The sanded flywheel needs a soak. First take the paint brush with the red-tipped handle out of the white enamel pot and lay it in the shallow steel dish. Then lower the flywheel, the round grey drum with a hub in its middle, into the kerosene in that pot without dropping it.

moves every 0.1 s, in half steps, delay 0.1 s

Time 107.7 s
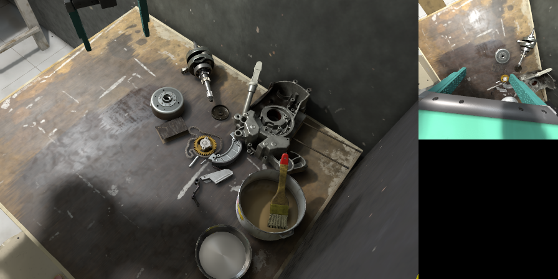C560 R452655405501600503594497535128e358602426

hold
R502500499
R505500496501502497494
R517502488504506494500
R531506479505510490492
R549508471507514485500
R561510462512518479491e525508498
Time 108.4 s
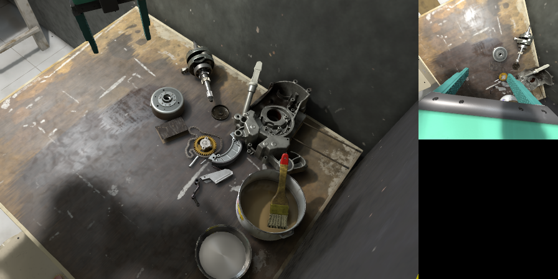C560 R455656403506600506595493531114e360603426

R569512455513522476500e527506497
R573512454512522475491
R577512453514522474500
R577514453514522474491
R577516453514524474500e536520494
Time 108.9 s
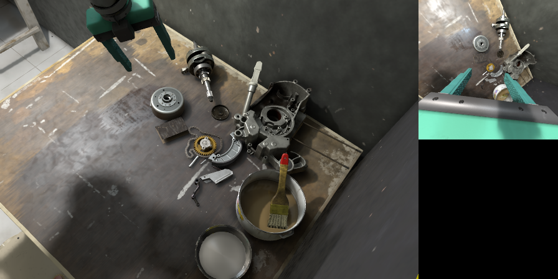C560 R476659390531594515594467507087e371608425

R579520452512524475491e536522494
R581524451512522475500e540530493
R583528453514522474492e544538491
R585530452514522474500e545542491
R586536454512522475492e547548488
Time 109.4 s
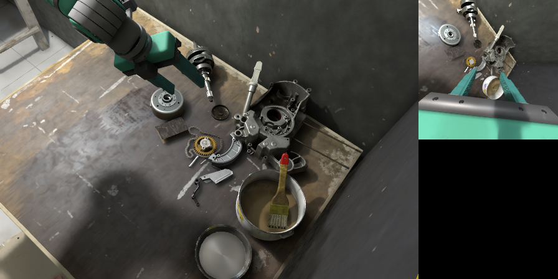C560 R498666377555582517583447482070e383616422

R586542456513522476500e546554486
R585548458511520477494e545558484
R584554463511518477500
R581558466510516480495
R579564471509516482500
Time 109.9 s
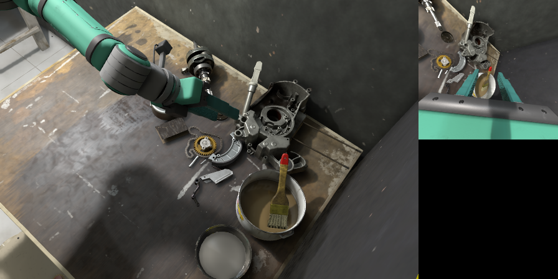C560 R521678365574567513566435462051e396632417

R576568476507514485497
R572574482508510487500
R569578485507508489500
R564580491504506492500e533560466
R558582495502504493500e529556467
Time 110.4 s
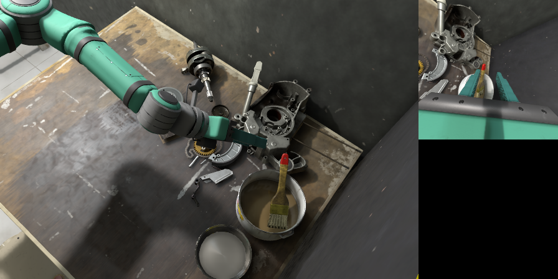C560 R540695359582557509554431451048e404646410

R548574498502504495500
R537564502
R527544504501500497500
R514526504
R505512502
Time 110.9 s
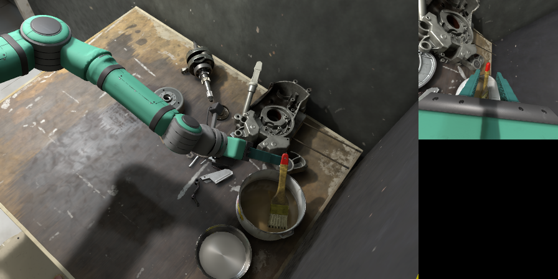C560 R552714357584554507549430448048e411658402

hold
R501500502
hold
hold
R503502501
R509504501
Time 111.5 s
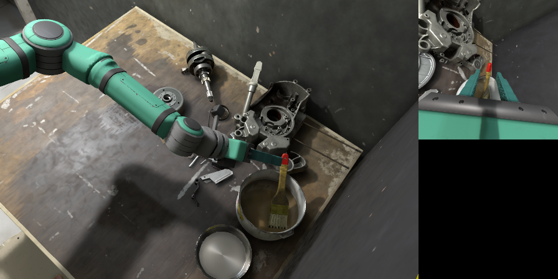C560 R553715358584554507549430448048e411659401

R520510502
R533518504502498499500
R541524503
R543526502
R535520503
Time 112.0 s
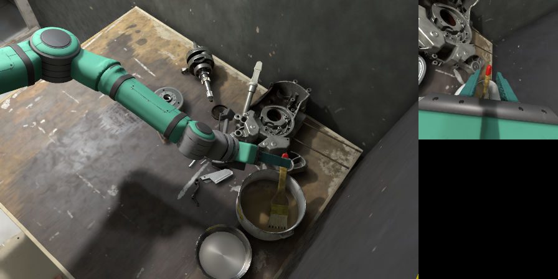C560 R561720359584554508550430448048e417661395

R522512501502498499500
R509504501
hold
hold
R500498500500500500460
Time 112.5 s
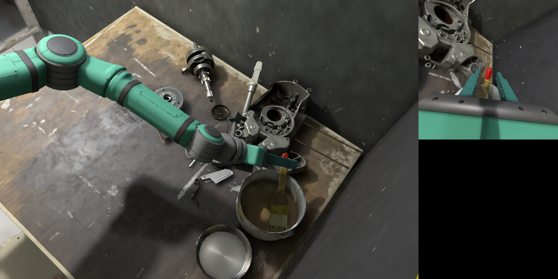C560 R564722359584553510550431448048e419662393

R500498500500500500460
R500500500500500500464
hold
hold
hold
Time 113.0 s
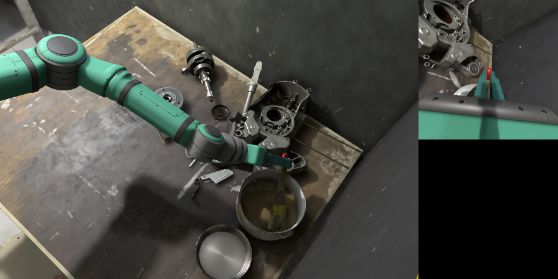C560 R565721359584553509550430449009e419662393

R499502503
R501502502
R500496500
R499486498
R499466498
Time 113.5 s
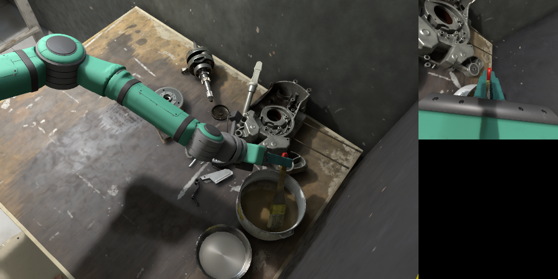C560 R564720359584553509550430448009e419661393

R500442500
R497420499498500501500
R490408497496498499500e496442525
R473418490492496496500e484460527
R456442481488492496500
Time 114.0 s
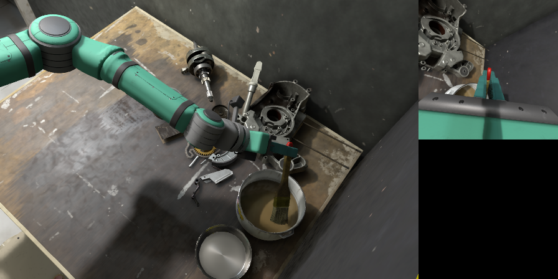C560 R562700358585553509550429451009e418649398

R437480471484488495500
R424512465480486492500
R419534462478484491500
R417546461478484493500
R416552459478486493500e447592495
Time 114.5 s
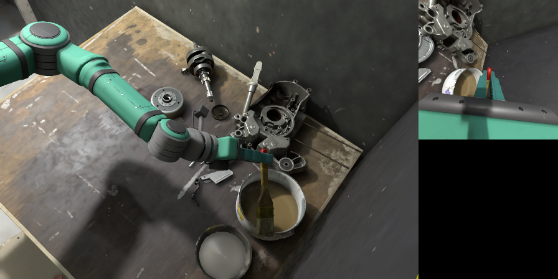C560 R542703349586549511550418471009e406666403

R417554456480486492500e447592488
R422556463483486493500
R428556470485488494500
R443552475489492498500
R457542481493496498500
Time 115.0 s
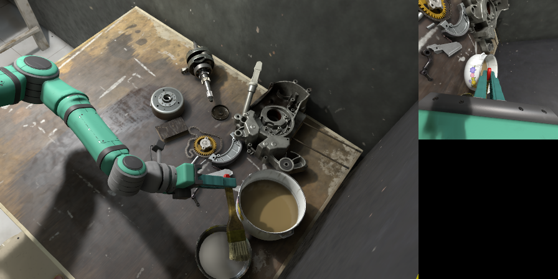C560 R521718339588546514547413489009e391689398

R475528489
R489514493
R497506497
R499500496
R499500498
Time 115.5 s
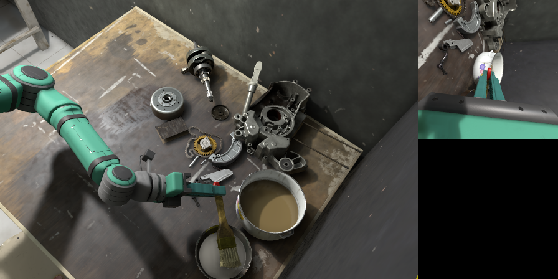C560 R518722337588546514547412491009e388693397

hold
hold
R500498500
hold
R499498496
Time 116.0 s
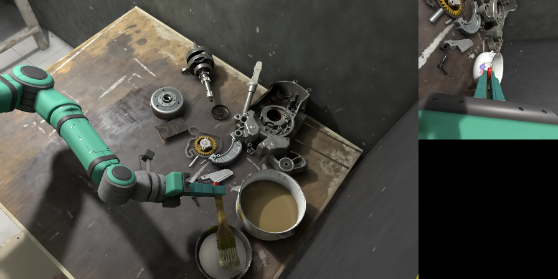C560 R518722337588546514547412491009e388693397

hold
hold
R501502502
R500508500498500501500
R498516501497502499500
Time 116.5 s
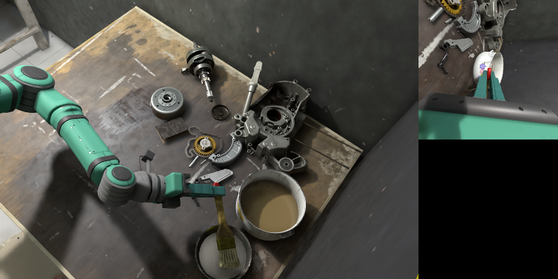C560 R518722337588546513547412491009e388693397

R497532499497504499500
R496544499497506499500
R495544498497504499500
R496532495497502499500
R499522498
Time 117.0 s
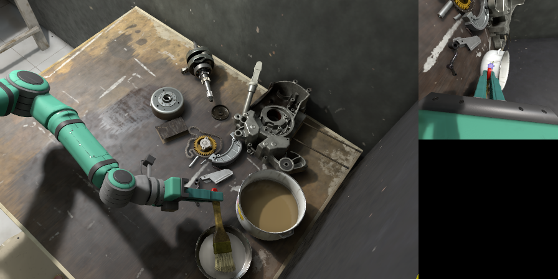C560 R517732335589545509546412491009e383698395

R501510502
R501502504
R501500504
hold
hold
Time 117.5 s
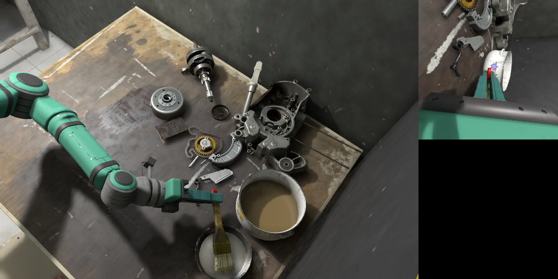C560 R517734336589545509546412491009e382698395

R499500498500500500533
R499500496
hold
hold
hold
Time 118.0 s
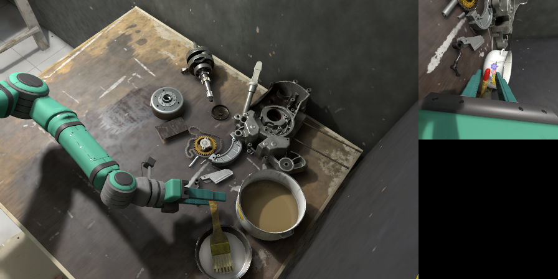C560 R517734336589545509546412491042e383698395

hold
R497496503
R491492510e492490513
R479488524503502501500e481480525
R468482536505502502500e470474536
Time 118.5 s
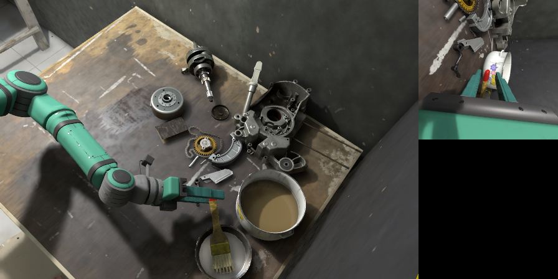C560 R514732339589545510546412490042e380696398

R459476552508504506500e466458550
R454474569514504510500e466438560
R454478577522506514500e473420564
R461484577527508516500
R465488577530508519500
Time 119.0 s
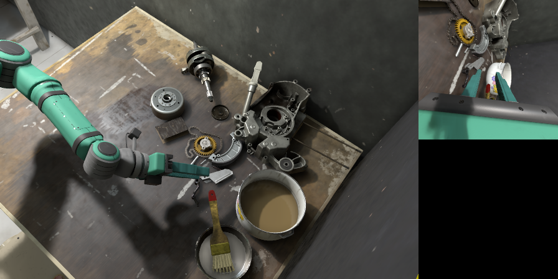C560 R503726357585552513553419474042e372679413

R467488577530508519500
R468488579530508519500
R467488577530508519500
R468486574530508519500
R468486572530508519503
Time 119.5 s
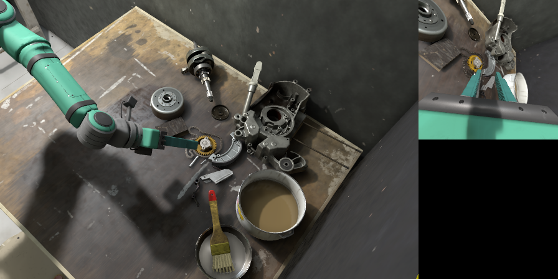C560 R494723377576561523562441449042e370654423

R469488576530508519500
R470488578530508519500e498406513
R468486579530508519500
R468486579530508519500
R466490579530508519500
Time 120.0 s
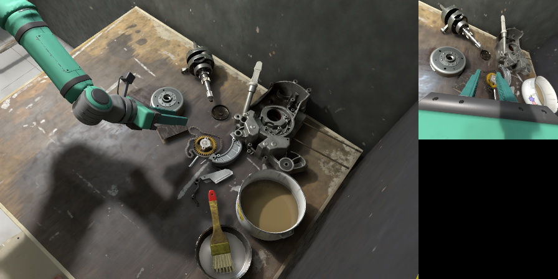C560 R485719398567565535565469431045e369630427

R468492579529508517500
R466502579527508516500
R467514577524506515500
R472522567519504513500
R479526549513504508500
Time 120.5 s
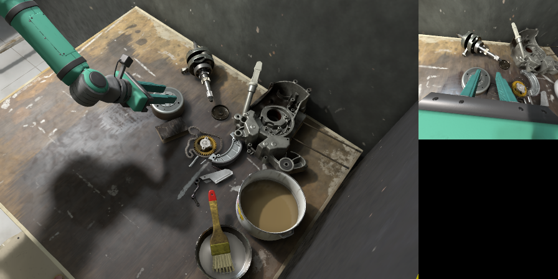C560 R477721419561565546563496422045e366620427

R487520530
R492512513503500501500
hold
R500500500
R504500499
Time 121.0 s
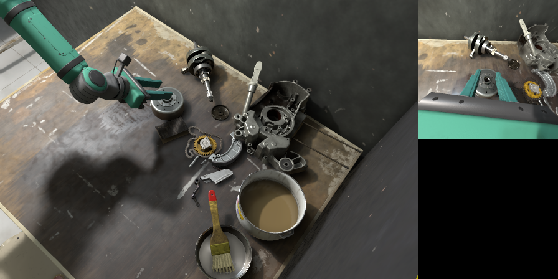C560 R474724424560564548562500422045e364621428

hold
hold
R503506501
R506514504
R509528508e514518497
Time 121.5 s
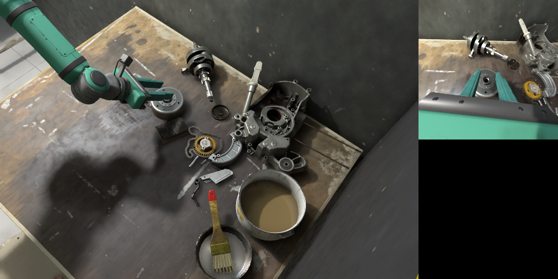C560 R475726424560564548562500422045e365622428

R510540509
R506540506
R501532504
R501518502
R500510500
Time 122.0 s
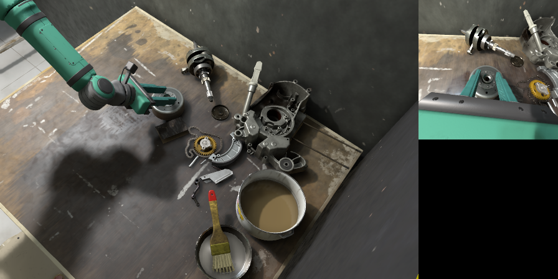C560 R477734426560564548562500422045e367629428

hold
R499506496498500501460
R500506500498500501460
R498506501498500501463
hold
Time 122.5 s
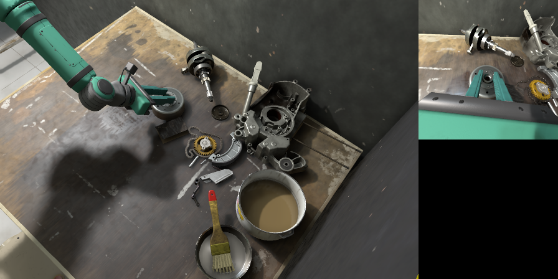C560 R477734425560564548562500422031e367629427

R500506500
R500506500
R500506500
hold
R501506497
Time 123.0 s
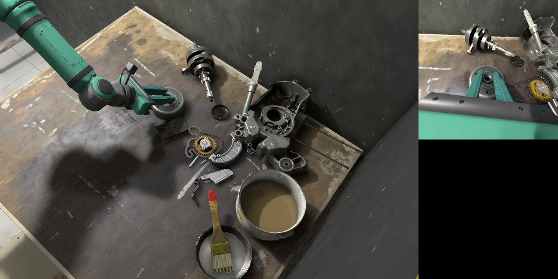C560 R477734425560564548562500422032e367629427

hold
R502502499
R502494499
R502474499
R503448497500500500500
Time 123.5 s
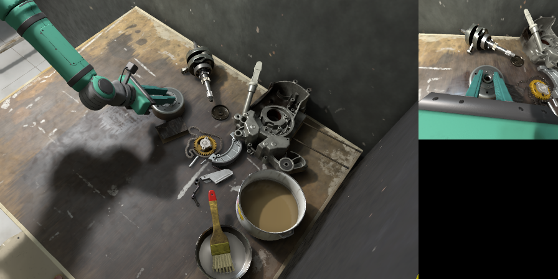C560 R477733425560565547562500421032e367627427

R502422495
R511404488502502499500
R523398475501506497500
R535404461501508497500
R546418448501510497500
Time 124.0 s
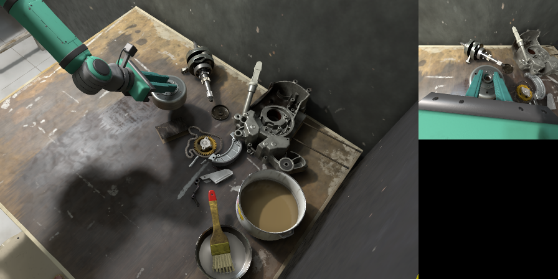C560 R481711420561565545559500420032e368608425

R556434436501512497500e547454477
R564456427502514499500e559474476
R570472419502516499500e566490475
R572484414501518497500e567502475
R573490416501518497500e569506474
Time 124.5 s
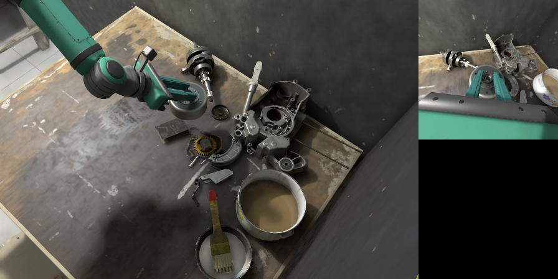C560 R497701402566565538549500413032e381601420

R573494416499518498500e568510470
R573494416499516498500e567510468
R570496415499516498500e568510464
R570496413500518500500
R571494412502518499500
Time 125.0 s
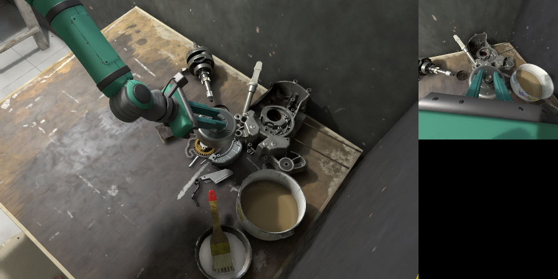C560 R519701376572565525533500406032e403604409

R573494412501516497500
R573494412499516498500
R572494414499518498500
R570494413499518498500e560508446
R568498415502516499500
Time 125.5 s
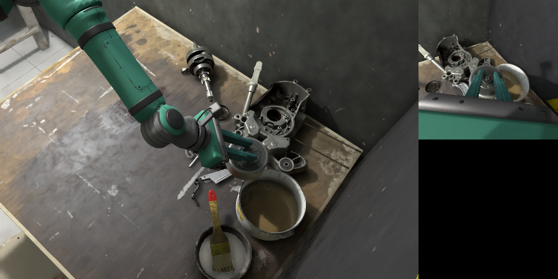C560 R539701352575564513518500402032e420608396

R566504420502514499500
R559512431499512498500
R543516447499510498500
R528516465
R517510482499504498500
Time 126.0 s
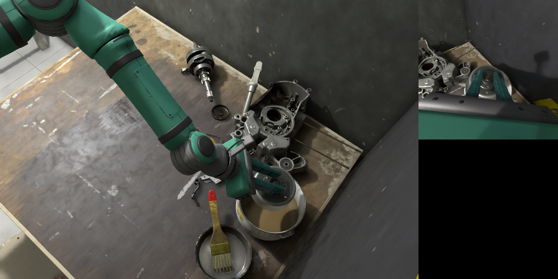C560 R553706336576564506508500400032e432614384

R507506489
R501500497
hold
hold
R499494503
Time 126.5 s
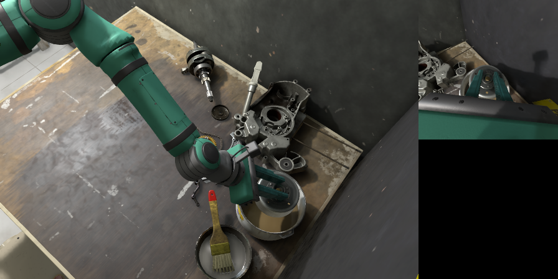C560 R555707334576564505507500400032e433616383

R497494499
hold
R499498504
R500504506
R499520504
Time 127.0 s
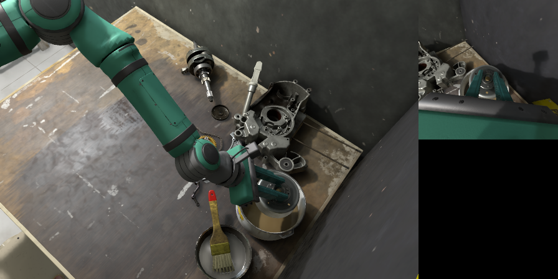C560 R555708334576564505507500400032e433616383

R498538501
R498550501
R498552501e508540493
R497548497
R497542497
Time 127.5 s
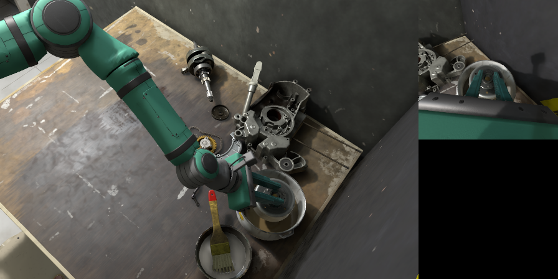C560 R555722334577564505507500400032e435627382

R497536499
R499532498
R500528500
R498524501
R498518501
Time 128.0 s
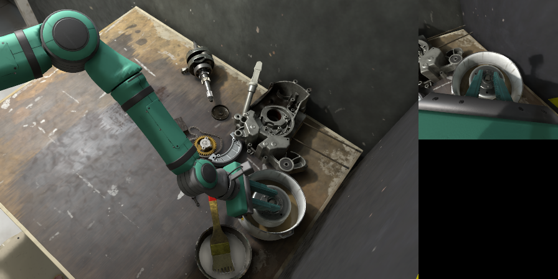C560 R555731334576564505507500400032e435635381

R498510501
R498504501
R498502501
hold
hold
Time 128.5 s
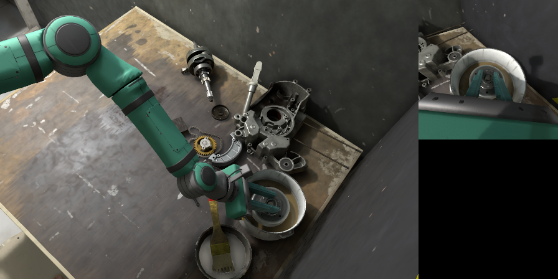C560 R555733334577564505507500400032e435637381

R500504500500500500514
hold
hold
hold
R497502499
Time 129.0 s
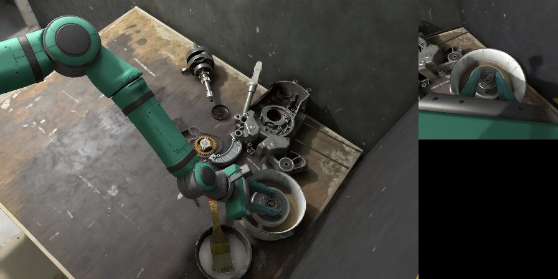C560 R555733334577564505507500400046e435637381

R496498499
R494486500
R491468499
R485450499
R474436498
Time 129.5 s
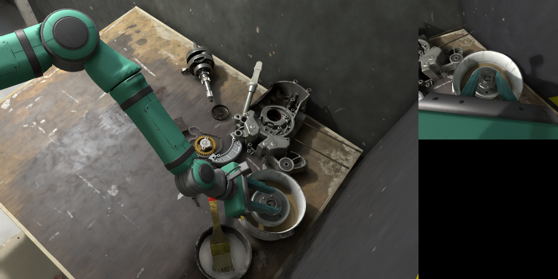C560 R552727334577564505507500400046e434632383

R466430499
R458426495
R451422493e476426523
R446422495
R446430497
